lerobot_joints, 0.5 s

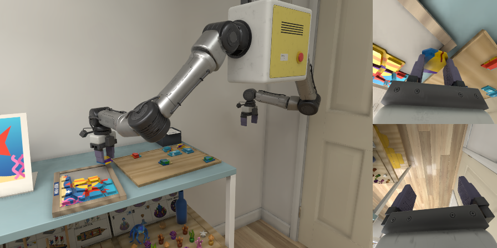R joints -8 38 -7 118 37 -101 22, 338 -356 940, 0 0 -100, 0 -100 0, 94. L joints 2 47 -1 88 47 -90 18, 403 536 926, -1 0 -100, 33 -94 0, 43. Torso joints 520. Base. Camera -565 892 1287, 75 -62 -23, -64 -77 -2
{"right_j1.pos": -7.7, "right_j2.pos": 37.7, "right_j3.pos": -6.9, "right_j4.pos": 117.8, "right_j5.pos": 36.7, "right_j6.pos": -100.6, "right_j7.pos": 22.1, "right_grip.pos": 100, "left_j1.pos": 1.9, "left_j2.pos": 47.1, "left_j3.pos": -1.1, "left_j4.pos": 87.6, "left_j5.pos": 47.2, "left_j6.pos": -89.7, "left_j7.pos": 18.4, "left_grip.pos": 45, "t1.pos": 519.9, "forward.pos": 0.0, "left.pos": 0.0, "turn_left.pos": 0.0}

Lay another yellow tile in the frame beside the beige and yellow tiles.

{"right_j1.pos": -7.7, "right_j2.pos": 37.8, "right_j3.pos": -6.9, "right_j4.pos": 117.9, "right_j5.pos": 36.6, "right_j6.pos": -100.6, "right_j7.pos": 22.1, "right_grip.pos": 100, "left_j1.pos": 4.1, "left_j2.pos": 55.5, "left_j3.pos": -3.5, "left_j4.pos": 70.4, "left_j5.pos": 56.7, "left_j6.pos": -80.3, "left_j7.pos": -24.1, "left_grip.pos": 41, "t1.pos": 519.9, "forward.pos": 0.0, "left.pos": 0.0, "turn_left.pos": 0.0}
